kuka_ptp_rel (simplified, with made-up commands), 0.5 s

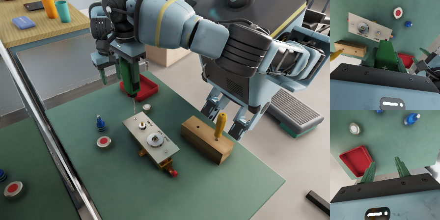R joints 121 48 -92 106 -85 92 -32, 489 -240 997, 0 -1 -100, 100 0 0, 54. L joints 135 0 -91 67 111 -98 75, 504 -47 1129, -1 1 -100, 12 -99 -1, 42. Torso joints 432. Base. Camera 767 456 1517, -45 -56 -69, -79 61 2

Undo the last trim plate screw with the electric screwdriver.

R: PTP_REL {A1 0.07, A2 0.10, A3 0.06, A4 0.01, A5 0.04, A6 0.04, A7 -0.09}
L: PTP_REL {A1 0.06, A2 -1.24, A3 -0.41, A4 -1.19, A5 0.17, A6 0.33, A7 -0.08}
L: GRIP(29.8)
